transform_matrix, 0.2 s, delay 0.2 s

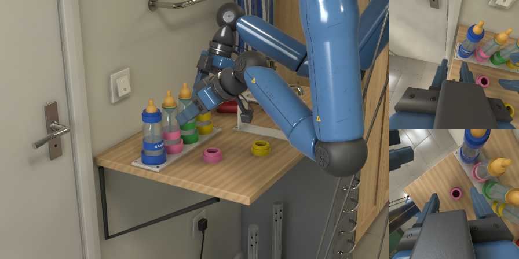R 512 79 173, 7 37 -93, 98 -20 -1, 68. L 454 206 177, 74 21 -64, 27 -96 0, 29. Base. Camera -611 1226 731, 66 -65 -37, -71 -71 -2
right matrix: 0.183 0.981 0.068 0.512 0.909 -0.196 0.368 0.079 0.374 -0.005 -0.927 0.173; gripper: 0.068
left matrix: 0.620 0.274 0.736 0.454 0.177 -0.962 0.209 0.206 0.765 0.001 -0.644 0.177; gripper: 0.029
base: 0.000 0.000 0.000

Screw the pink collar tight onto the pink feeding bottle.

right matrix: 0.183 0.981 0.069 0.511 0.908 -0.196 0.370 0.077 0.376 -0.005 -0.927 0.173
left matrix: 0.619 0.274 0.736 0.454 0.175 -0.962 0.210 0.204 0.766 -0.001 -0.643 0.178
base: 0.004 0.031 -0.057
